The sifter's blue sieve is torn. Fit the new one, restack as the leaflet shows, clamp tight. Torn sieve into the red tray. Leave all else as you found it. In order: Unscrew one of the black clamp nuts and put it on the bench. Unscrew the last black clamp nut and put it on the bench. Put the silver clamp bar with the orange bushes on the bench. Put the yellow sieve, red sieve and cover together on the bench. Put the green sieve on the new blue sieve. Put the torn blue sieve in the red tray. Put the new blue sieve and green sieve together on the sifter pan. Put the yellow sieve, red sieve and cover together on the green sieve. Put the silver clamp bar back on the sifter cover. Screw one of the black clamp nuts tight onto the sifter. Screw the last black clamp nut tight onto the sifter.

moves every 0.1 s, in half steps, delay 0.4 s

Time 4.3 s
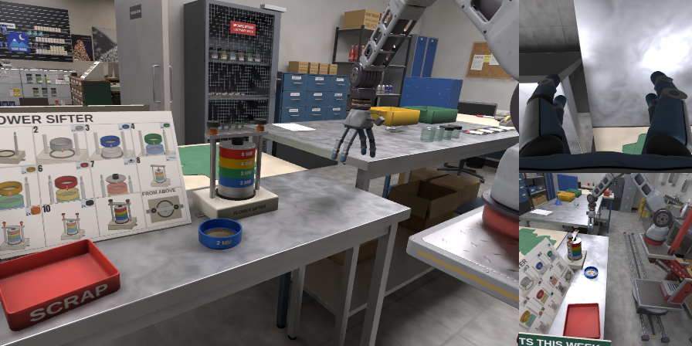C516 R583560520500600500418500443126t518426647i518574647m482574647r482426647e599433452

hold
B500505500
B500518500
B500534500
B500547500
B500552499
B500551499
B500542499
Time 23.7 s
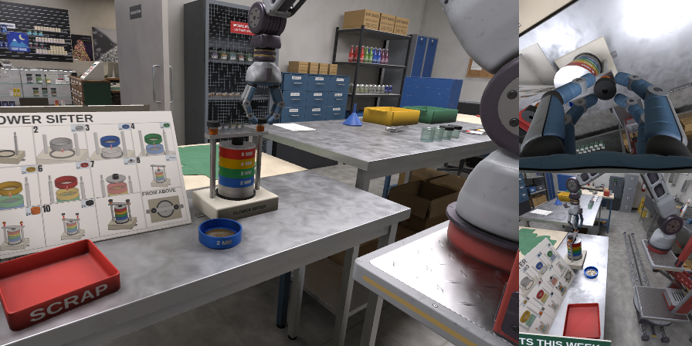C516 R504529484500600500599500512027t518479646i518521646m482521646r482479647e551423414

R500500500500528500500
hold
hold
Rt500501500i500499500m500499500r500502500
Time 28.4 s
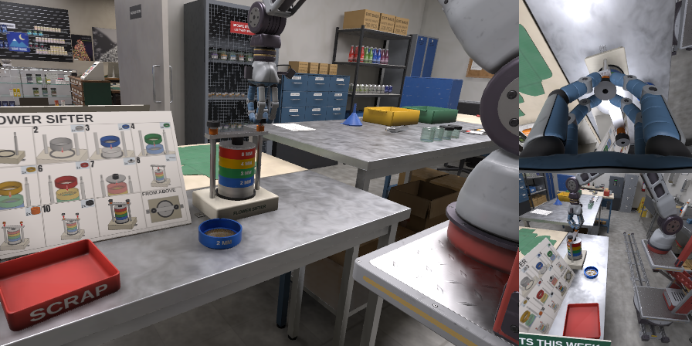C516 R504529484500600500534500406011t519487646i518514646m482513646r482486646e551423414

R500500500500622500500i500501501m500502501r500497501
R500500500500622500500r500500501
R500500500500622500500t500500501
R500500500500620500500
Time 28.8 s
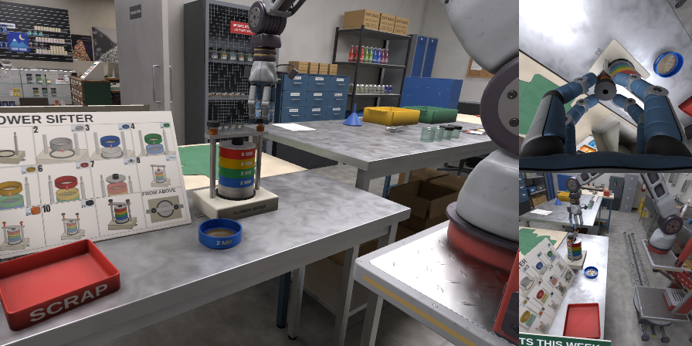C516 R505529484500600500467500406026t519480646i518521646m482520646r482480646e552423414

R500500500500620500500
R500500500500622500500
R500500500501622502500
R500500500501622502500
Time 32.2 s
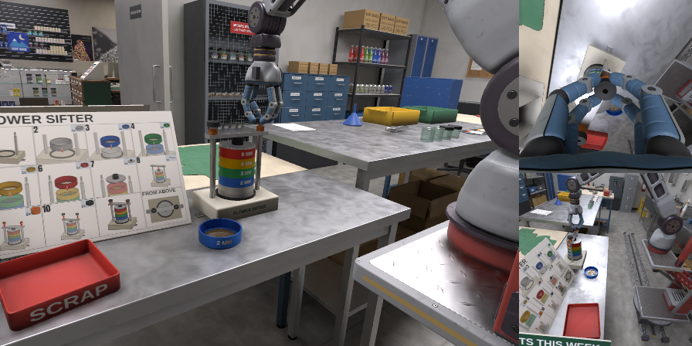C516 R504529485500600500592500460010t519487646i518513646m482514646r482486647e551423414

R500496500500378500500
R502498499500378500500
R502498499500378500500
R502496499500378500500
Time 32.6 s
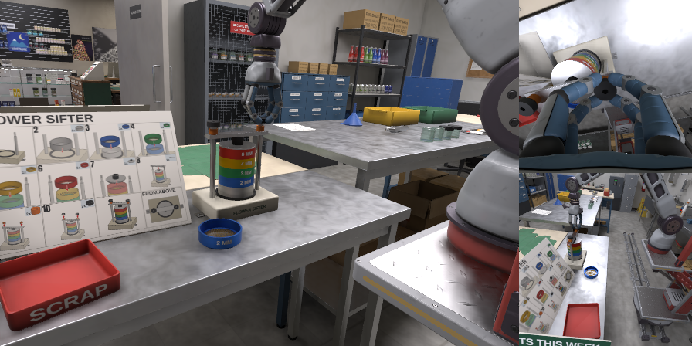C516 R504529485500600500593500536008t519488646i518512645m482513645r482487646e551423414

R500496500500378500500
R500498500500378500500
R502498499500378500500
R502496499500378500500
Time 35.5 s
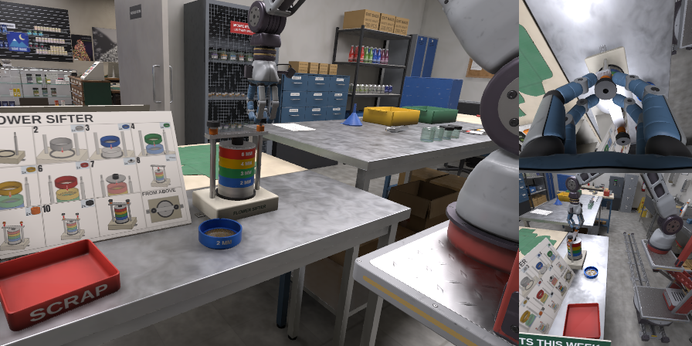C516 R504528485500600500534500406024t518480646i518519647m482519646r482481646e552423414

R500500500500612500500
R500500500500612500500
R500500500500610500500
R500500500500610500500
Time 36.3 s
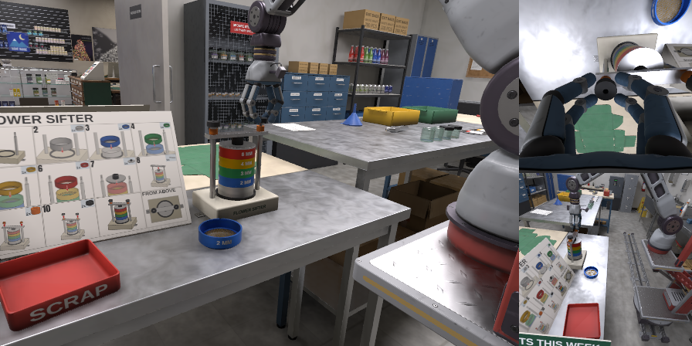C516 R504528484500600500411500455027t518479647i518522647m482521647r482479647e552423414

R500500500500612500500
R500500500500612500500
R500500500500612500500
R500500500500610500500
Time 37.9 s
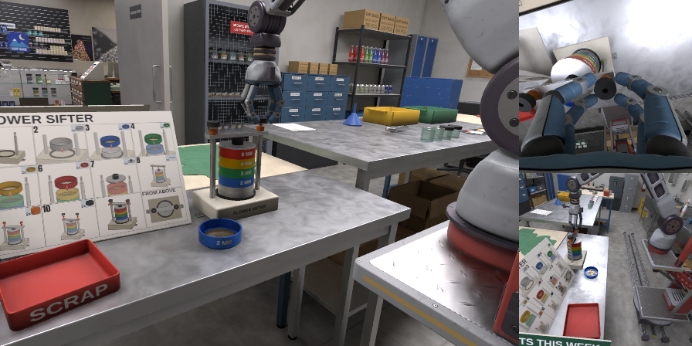C516 R504528484500600500595500532027t518479647i518522647m482521647r482479647e552423414

Rt500502500i500498500m500497500r500502500
Rt500505500i500495500m500494500r500505500
Rt500505500i500495500
Rt500505500i500495500m500494500r500505500
R500500500500492500500t500505500i500495500m500495500r500505500
R500500500500454500500t500502499i500497499m500496499r500503499
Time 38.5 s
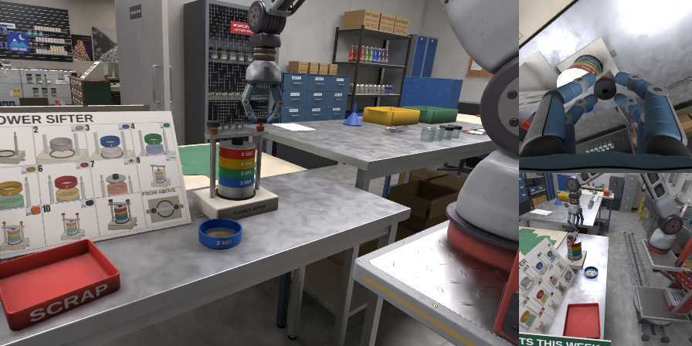C516 R504528484500600500599500513026t518480647i518521647m482521647r482479647e551423414

R500500500500412500500t500505498i500492497m500492497r500507497
R500500500500392500500t500506496i500490495m500490495r500510495
R500500500500388500500t500507497i500489496m500489495r500510496
R500498500500388500500t500508496i500489495m500488494r500511495
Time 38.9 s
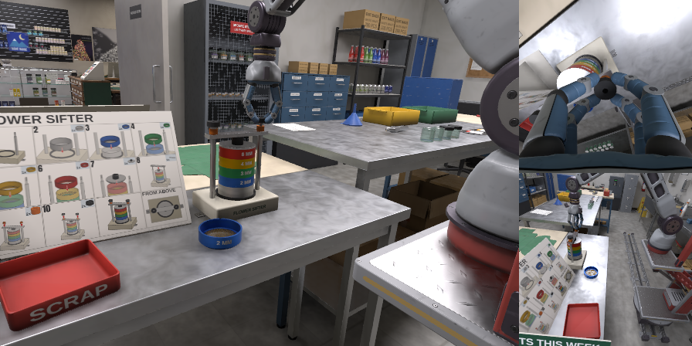C516 R504528484500600500599500515015t518485647i518516647m482515647r482484647e551423414

R500498500500388500500t499508497i500488495m500487494r500512495
R500498500500388500500t499509497i500487495r500513495
R500498500500388500500
R500498500500388500500
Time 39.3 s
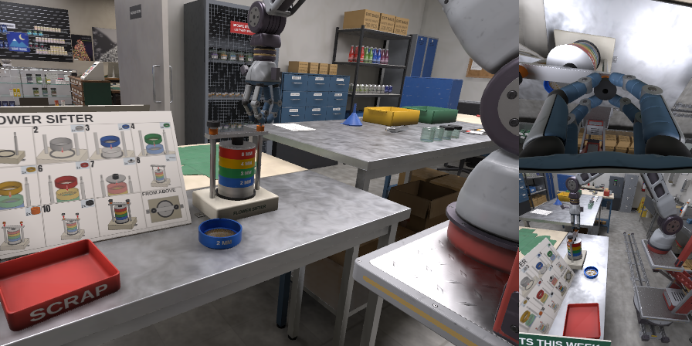C516 R504529484500600500572500569010t519487646i518513646m482512646r482487645e551423414

R500498500500388500500
R500498500500388500500
R499498498500388500500
R499498498499388498500
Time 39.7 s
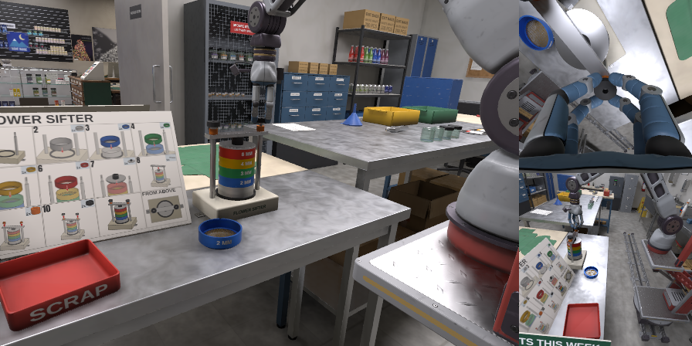C516 R504529485500600500488500599009t519488646i518513645m482511645r482488645e552423414

R500498500499388498500
R500498500500388500500
R501498498500390500500
R501498498500390500500
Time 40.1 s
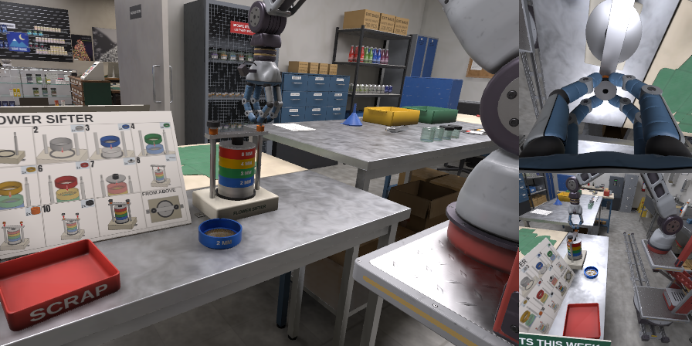C516 R504529485499600500419500559008t519488646i518513645m482511645r482488645e552423414

R500500500500388500500
R500500500500388500500
R500500500500388500500
R500498500500388500500
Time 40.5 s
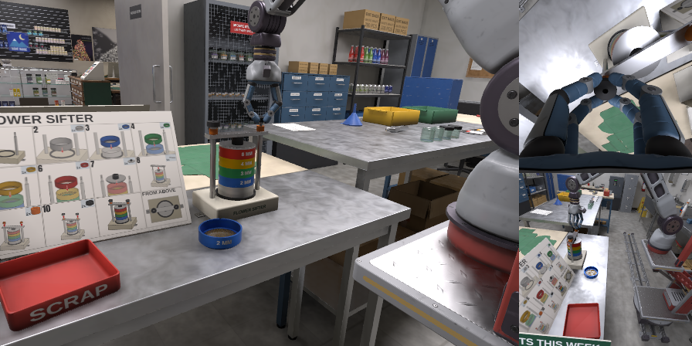C516 R504528484500600500402500481008t519488646i518512645m482511645r482489645e552423414

R500496500500388500500
R500494500500388500500
R500496500502396499500
R500498500502434499500
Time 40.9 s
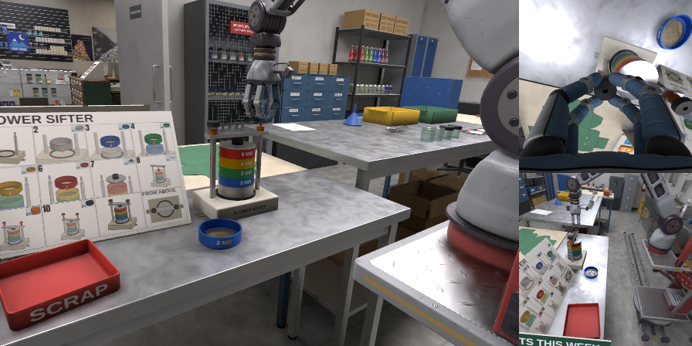C516 R504528484500600500447500415008t519488646i518512645m482511645r482489645e552423414

R500498500500476500500
Rt499506497i500490496m500490496r500509496
Rt499504498i500492497m500492497r500507497
R500498500
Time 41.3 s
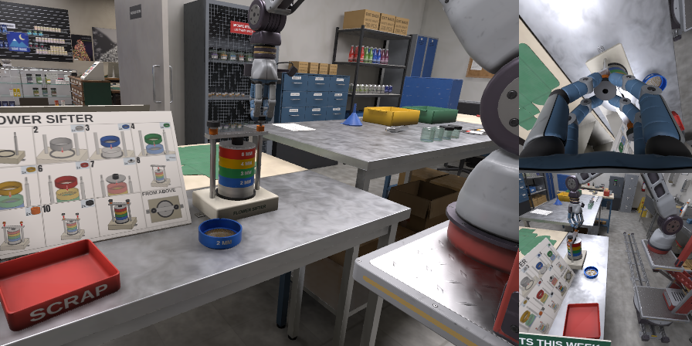C516 R504527484500600500516500401008t519488646i518512645m482511645r482489645e552423414

R500486500
R502472499
R506464500500508500500
R514466504500520500500
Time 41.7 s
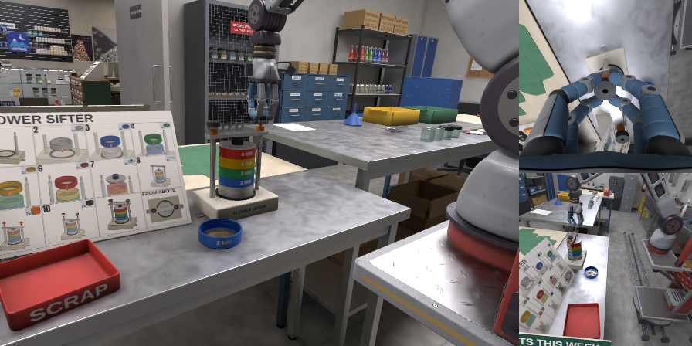C516 R504527485500600500535500406009t519487646i518512645m482511645r482488645e552422414

R526486511500542500500
R539508518500564500500
R550524523500586500500t500506497m500491496
R559530524500600500500t500507497i500490496m500489496r500510496
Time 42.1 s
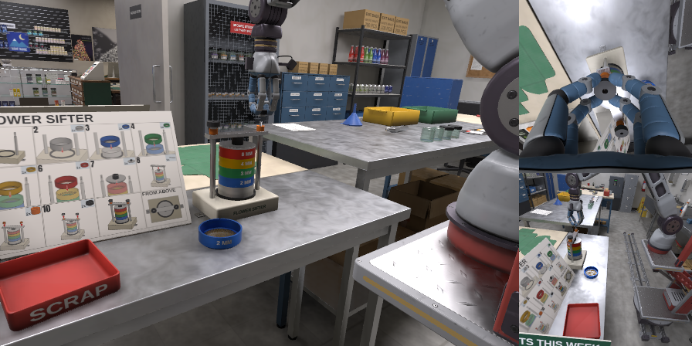C516 R505522484500600500532500405010t519487646i518512645m482511645r482488645e553421412

R562536526500604500500t500509496i500488495m500488495r500512495
R562540526500606500500i500487494m500487494
R559544524500606500500
R557546523500606500500
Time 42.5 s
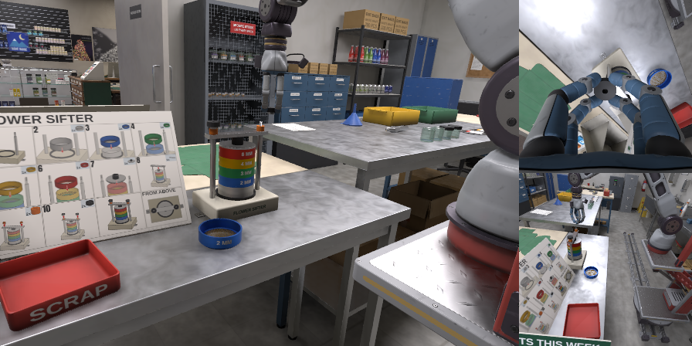C516 R511522487500600500498500400010t519487646i518512645m482511645r482488645e557420414

R552548522500606500500i500488495
R552550522500608500500
R550552521500608500500
R550552521500606500500
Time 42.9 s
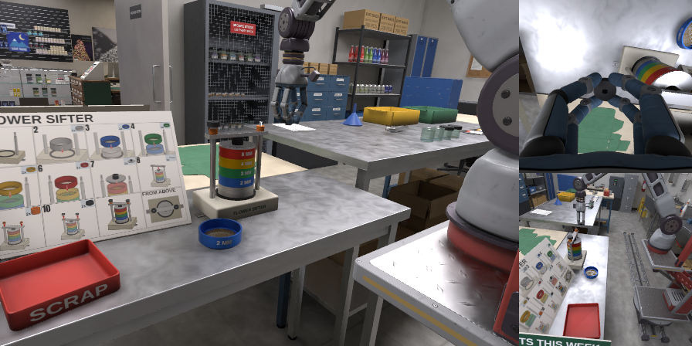C516 R526531493500600500422500437008t519488645i518512645m482510645r482488645e561422418

R550554521500606500500
R550554521500606500500
R550556521500606500500
R550556521500606500500
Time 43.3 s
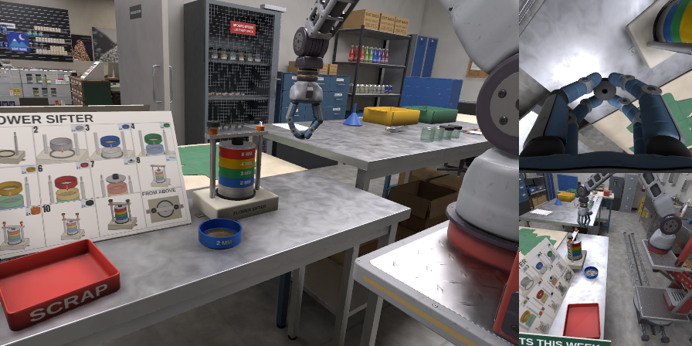C516 R537541498500600500401500512008t519488645i518512645m482510645r482488645e565426424

R550554521502608499500
R550554521502608499500
R548554521500606500500
R550556521500606500500
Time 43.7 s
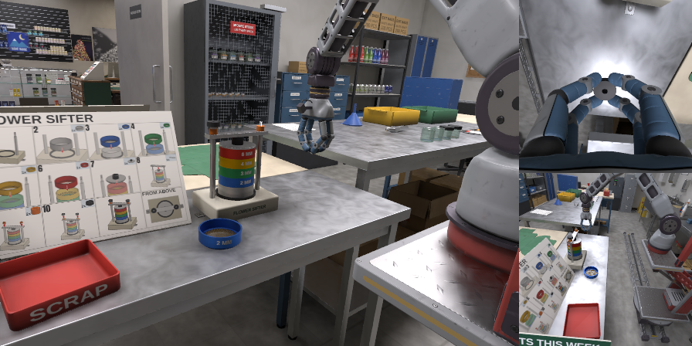C516 R548553502500600500438500578008t519488645i518512645m482510645r482488645e569431431

R547554520500602500500
R544554516500594500500
R533558513502572499500
R521562508502548499500
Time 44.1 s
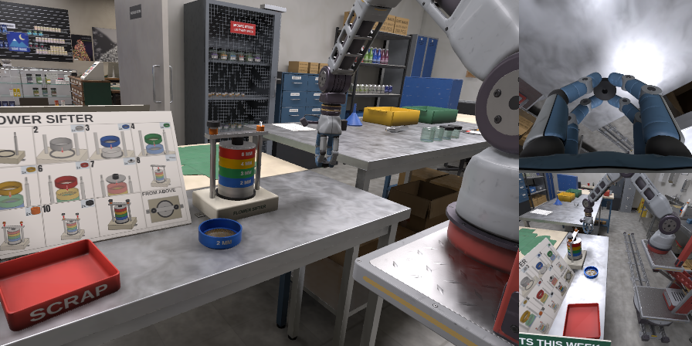C516 R558565507500600500512500599008t519488645i518512645m482510645r482488645e573438438

R510552505500524500500
R505538503500510500500t499507497i500491496m500491496r500510496
R500520500t499505498i500493497m500493497r500507497
hold
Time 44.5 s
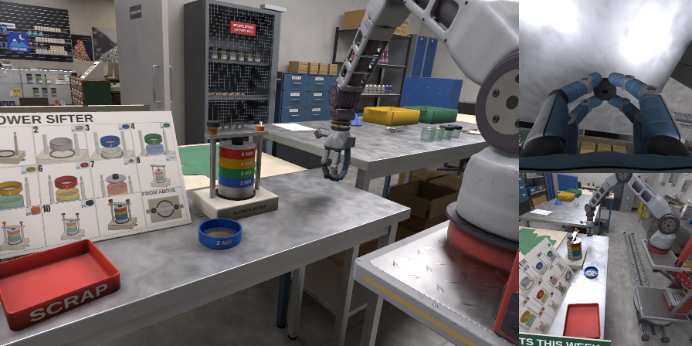C516 R567577510500600500571500571008t519488645i518512645m482510645r482488645e577446445

hold
hold
R500502500
R501506502
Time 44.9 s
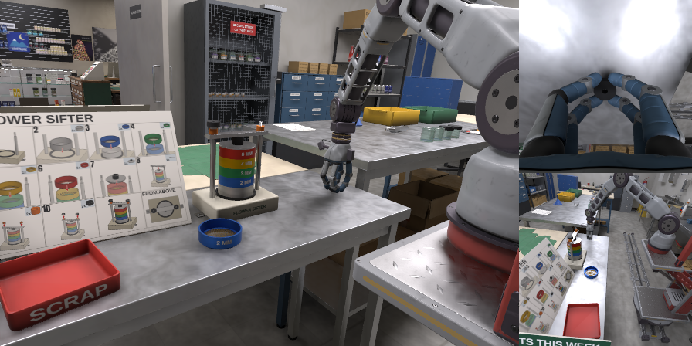C516 R569586511500600500579500562009t519488645i518512645m482511645r482488645e578452448

R501508502
R502508499
R502508499
R500508500
R498508501
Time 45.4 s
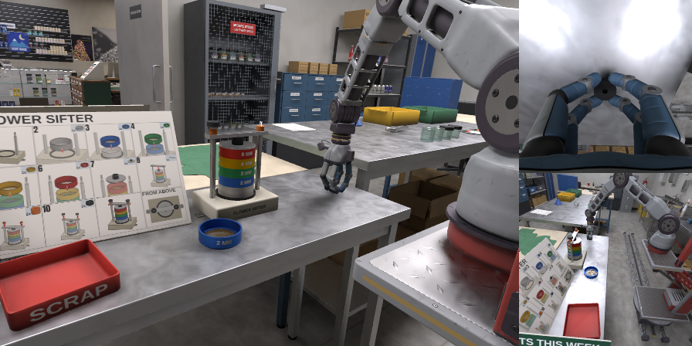C516 R569586511500600500578500562009t519487646i518512645m482511645r482488645e578453448

R500508500
R500500500
Rt499507497i500490496m500490496r500510496
hold
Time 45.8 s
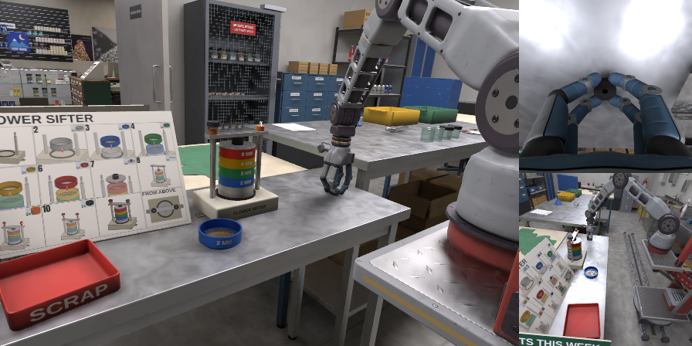C516 R569588511500600500578500562009t519487646i518512645m482511645r482488645e578454449

hold
hold
hold
hold
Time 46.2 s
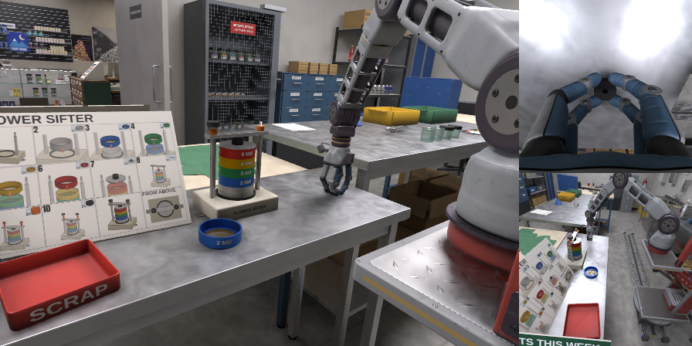C516 R569588511500600500578500562009t519487645i518512645m482511645r482488645e578454449

Rt500502499i500495498m500495498r500505498
Rt500486502i500512502m500513502r500487502
Rt499470502i500530502m500531502r500470502
Rt499469501i500534501m500535501r500466501
Rt500477499i500527500m500527500r500474500
Rt500490499i500513499
hold
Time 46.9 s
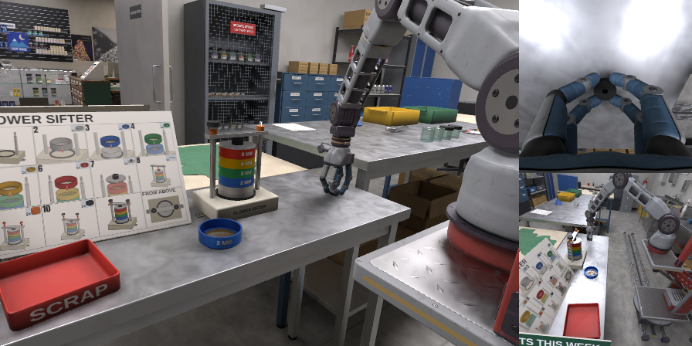C516 R569588511500600500578500562020t519481646i518517646m482516646r482483646e578454449

R500498500
R500486500
R500470500
R497444497500502500500
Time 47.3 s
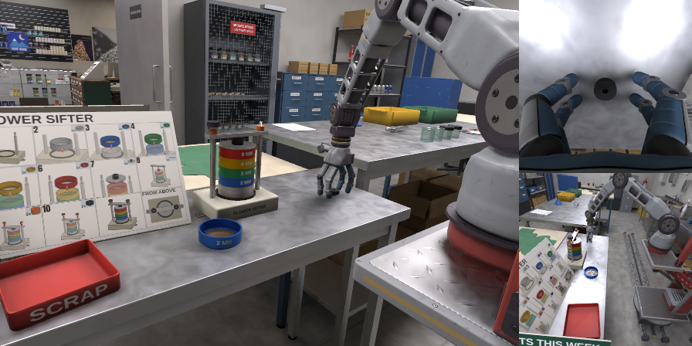C516 R569588511500600500578500562078t518453647i518547647m482546647r482454647e578454449

R488426493500506500500
R466412485500514500500
R448408473500522500500
R434404467500528500500
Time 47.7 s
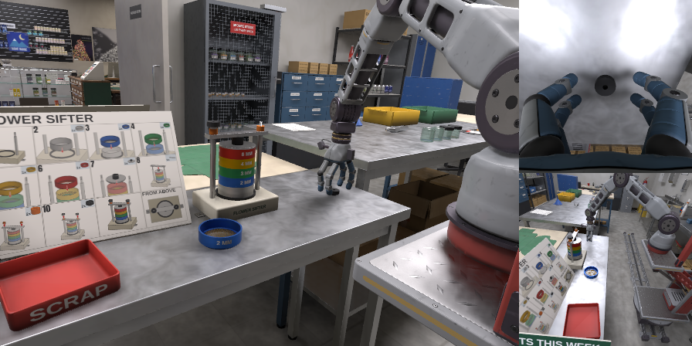C516 R569584511500600500579500562080t518452647i518548646m482548647r482452647e578452448

R431406464498532501500
R429406462498532499500
R429404462498532501500
R427406463500532500500
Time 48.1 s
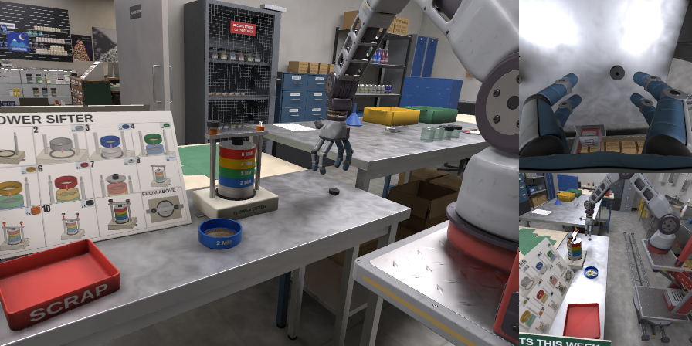C516 R561565507500600501586500552080t518452647i518548646m482548647r482452647e575439440

R427406463500532500500
R424410462498532501500
R422414460498534501500
R414424456498534501500
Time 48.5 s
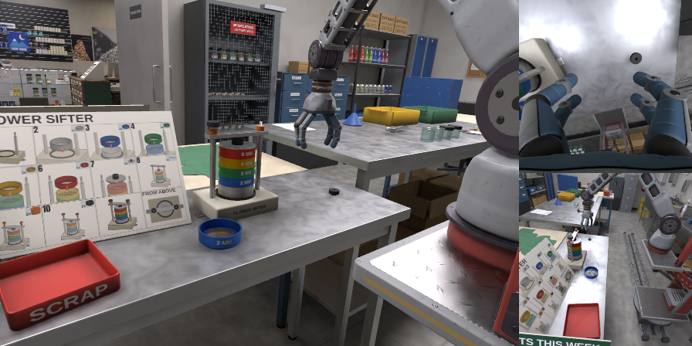C516 R545545499500600501595500530080t518452647i518548646m482548647r482452647e569427427

R407432454500534500500
R401444452500534500500
R397458447498534501500
R393474446498534501500
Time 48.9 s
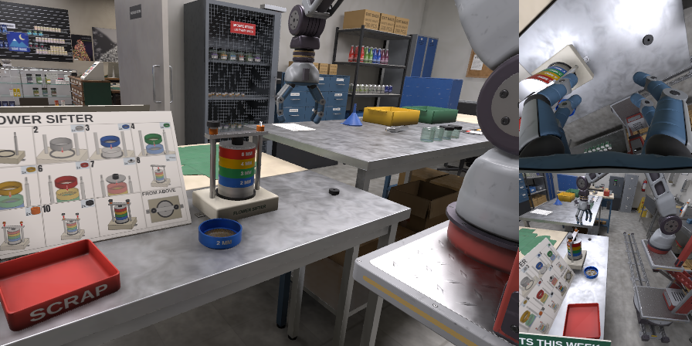C516 R529526491500600501600500506080t518452647i518548646m482548647r482452647e564419416

R390486445500534500500
R390494445500534500500
R393500446499532502500
R402506451499528502500
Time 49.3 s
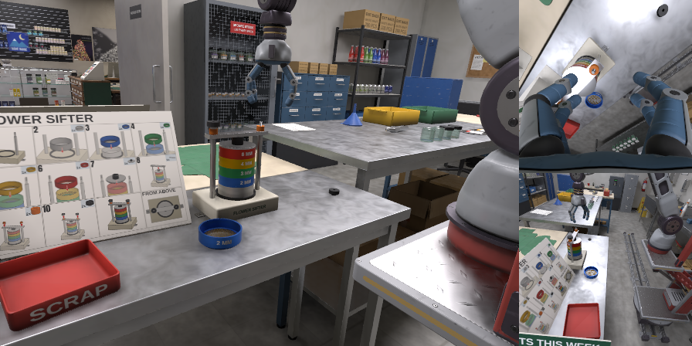C516 R510515481500600500599500484080t518452647i518548646m482548647r482452647e557416408

R419510459500522500500
R448516473500514500500
R473520487501508502500
R491514496
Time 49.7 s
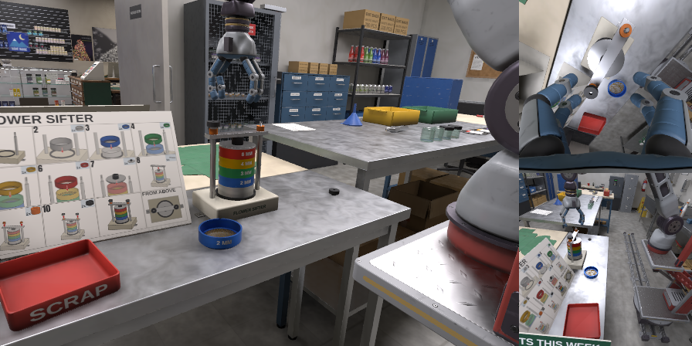C516 R484514468500600500591500458080t518452647i518548646m482548647r482452647e547419404

hold
hold
hold
hold
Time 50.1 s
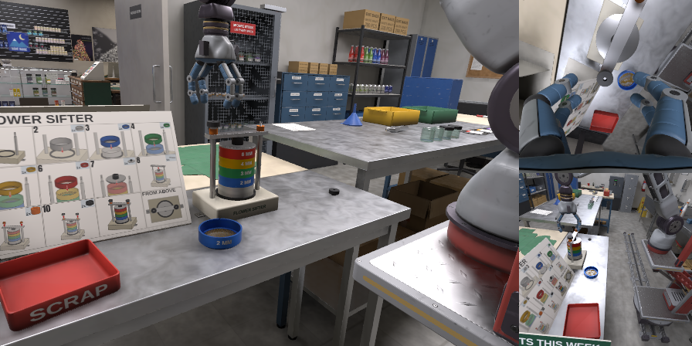C516 R475517464501600500586500449080t518452647i518548646m482548647r482452647e540422403

R500510500t500504500i500496500m500497500r500504500
R500520500t500508500i500493500m500494500r500507500
R499532498t500510500i500490500m500490500r500510500
R501538498t500511500i500489500m500489500r500511500
R500540500t500511500i500488500m500488500r500512500
R500536500t500511500i500488500m500488500r500512500
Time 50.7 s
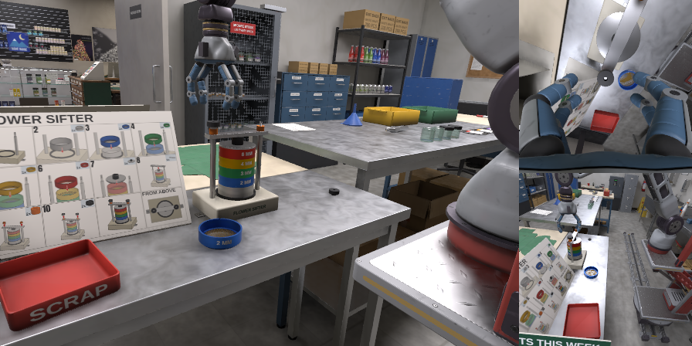C516 R474518464500600500586500449079t518453647i518547646m482548647r482452647e539422403

R500528500t500511500i500488500m500488500r500512500
R500518500t500511500i500488500m500488500r500512500
Rt500511500i500488500m500488500r500512500
R500502500t500511500i500488500m500488500r500512500
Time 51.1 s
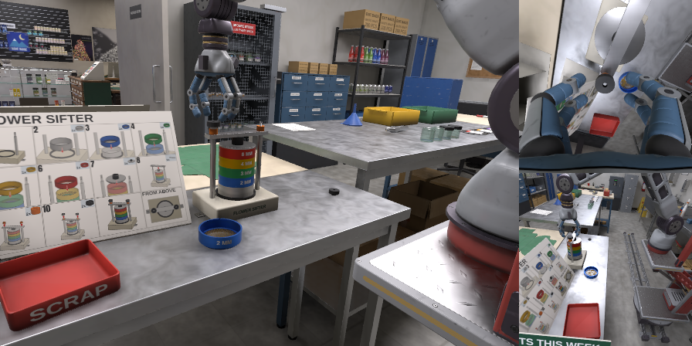C516 R474525463500600500586500449053t518466647i518535646m482536647r482464647e538424404

Rt500505500i500495500m500494500r500505500
R500500500500490500500t500505500i500495500m500494500r500505500
R500500500500450500500t500503498i500497498m500496498r500504498
R500500500500406500500t500507497i500491496m500490496r500511496
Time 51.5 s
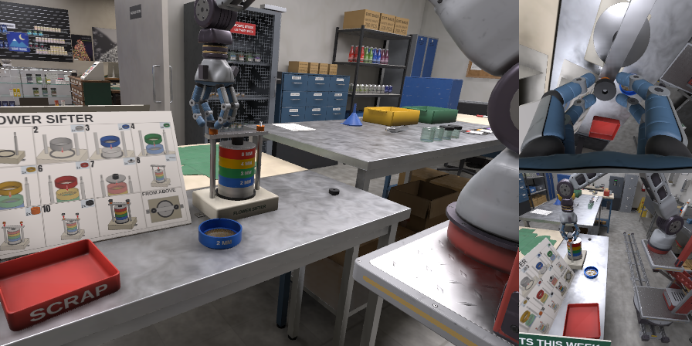C516 R474530463500600500586500449026t518480647i518521647m482522647r482478647e537426405

R500500500500384500500t500510495i500486493m500485493r500517492
R502500499500378500500
R502498499499378498500i500488495
R502498499499378498500
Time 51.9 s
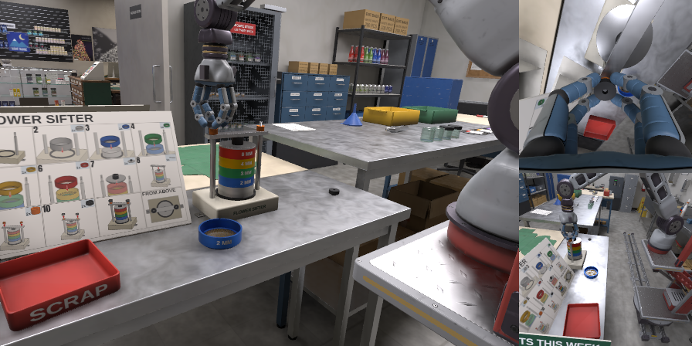C516 R474530463500600500589500455013t518486647i518515647m482515647r482484647e537426405

R502498499500378500500
R502498499500378500500
R502498499500378500500
R502498499500378500500
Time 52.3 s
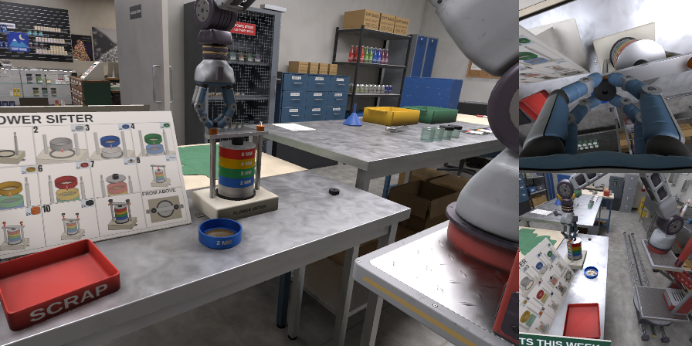C516 R474530463500600500588500547007t519488645i518512645m482512645r482486646e537426405

R502498499500378500500
R502498501500378500500
R502498501499378498500
R502498501499378498500
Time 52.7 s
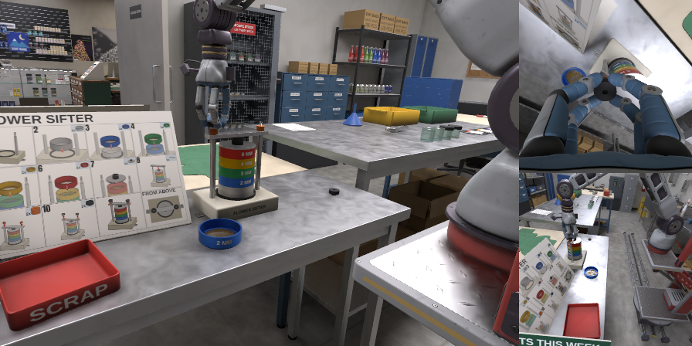C516 R474530463500600500518500598007t519489645i518512645m482512645r482486646e537426405

R502498501500378500500
R502498501500378500500
R502498501500378500500
R502498501500378500500
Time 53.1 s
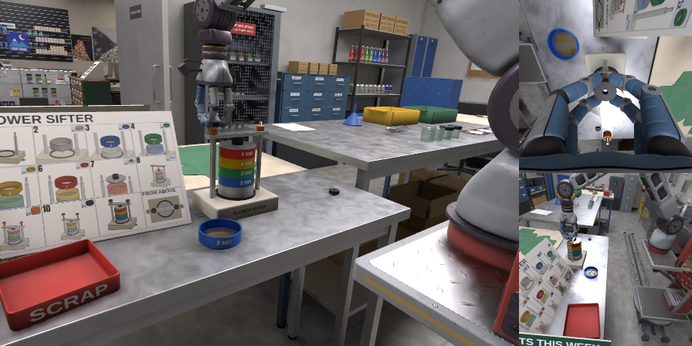C516 R474530463500600500435500576007t519489645i518512645m482512645r482486645e537426405

R502498501500378500500
R501498502500378500500
R501498502500378500500
R501498502502378499500
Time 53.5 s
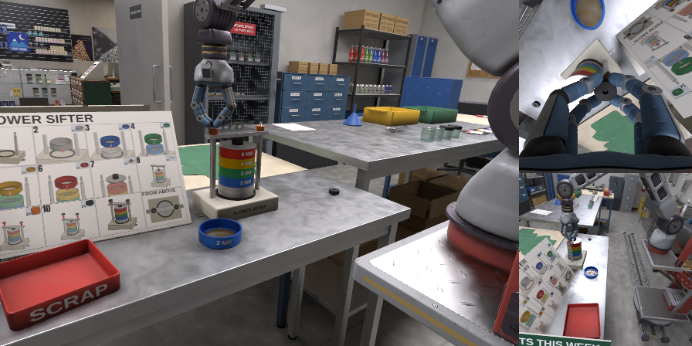C516 R474530463500600500400500496007t519489645i518512645m482513645r482486645e537426405

R501498502502378499500
R501498502500378500500
R501498502500378500500
R500498500500386500500
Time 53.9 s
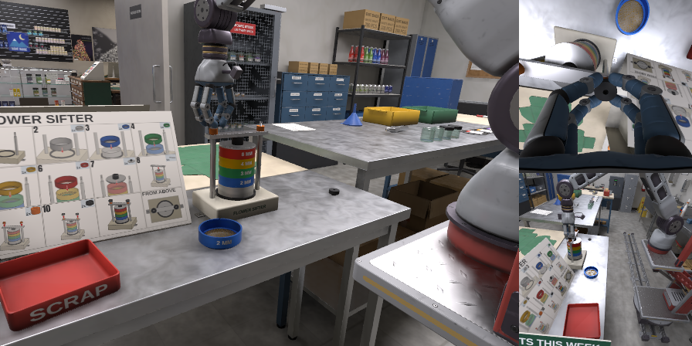C516 R474530463500600499432500427007t519489645i518512645m482513646r482487645e537426405

R500498500500428500500
R500498500500474500500
hold
hold
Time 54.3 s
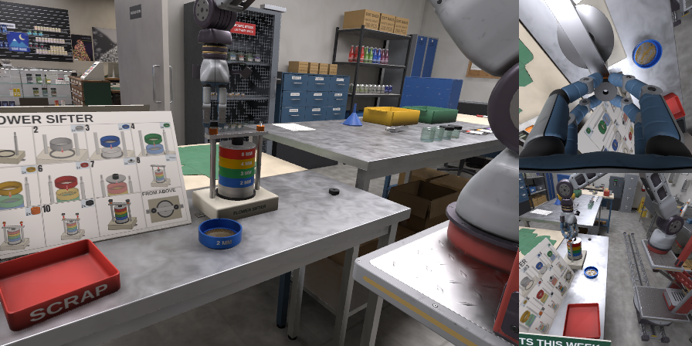C516 R474530463500600500526500403007t519490645i518512645m482513646r482487645e537426405

Ri501488495m501486494r501515493
Ri501488495m501486494r501515493
R502496499t499507497i501488495m501486494r501515493
Ri501488496m501486495r501515494
Ri501488495m501486494r501516493
Ri501489495m501486494r501516493
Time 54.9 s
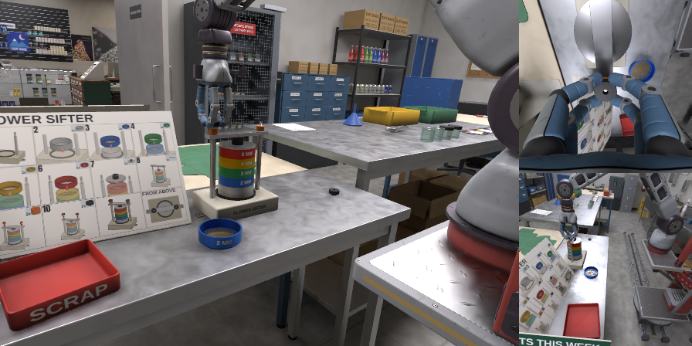C516 R474530463500600500554500416007t519489645i518512645m482513646r482486645e537426405

Ri501489495m501486494r501516493
Rt499505498i501492497m501490496r501512495
Rt500502499i500497499m500496499r500504499
Rt500499500i500501500m500501500r500499500
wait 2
Rt500500499i500501500m500501500r500500499
R500498500500508500500t500497500i500503500m500503500r500498500
R500498500500550500500t500493500i500506500m500506500r500495500
R500500500500596500500t499492501i500507501m500507500r500493501
R500500500500618500500t499495501i500505501m500504500r500496500
R500500500500620500500r500499500
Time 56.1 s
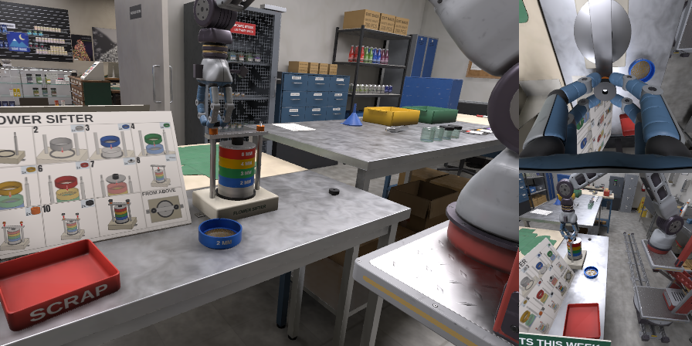C516 R474529463500600500554500416011t519487646i518513645m482514646r482484646e537426405

R500500500500620500500r500501500
R500500500500622500500
R500500500500622500500
R500500500500622500500
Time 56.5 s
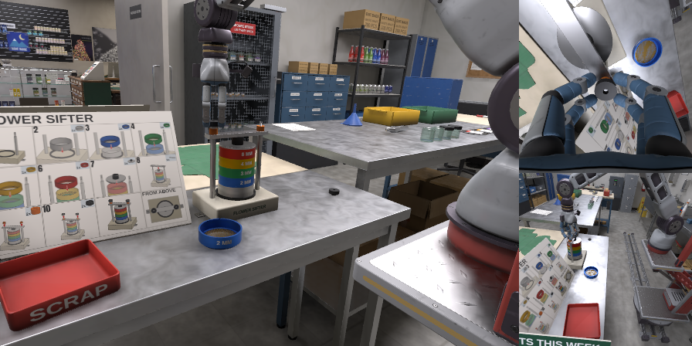C516 R474529463500600500511500401024t519480646i518519646m482520646r482479646e537426405

R500500500500622500500
R500500500500622500500
R500500500500622500500
R500502500500622500500
